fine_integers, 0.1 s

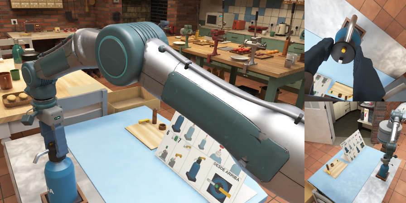R 373 -663 1036, 0 1 -100, 47 -88 0, 52. Base. Camera 359 75 1496, -38 -83 -40, -91 41 3
37270,-66330,103619,-30458,-7535,-94,5237,0,0,0

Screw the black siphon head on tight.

35994,-66776,103657,-31432,284,11,4280,22,4,-1
